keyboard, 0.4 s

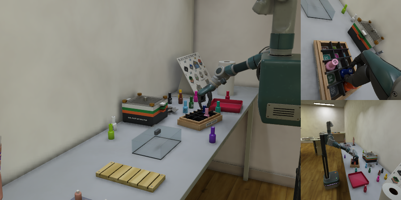R 308 512 1685, 0 100 0, -100 0 -2, 10, tips 16 27 125, 17 60 126, 7 45 63, -10 43 56, -22 42 51. Base. Camera 1488, 0 27 96, 100 2 0

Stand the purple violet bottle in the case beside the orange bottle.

> d1 r18 z14 thumb -1 -7 0 index -1 11 -1 middle 0 -1 7 ring 0 -2 6 little 0 -1 4
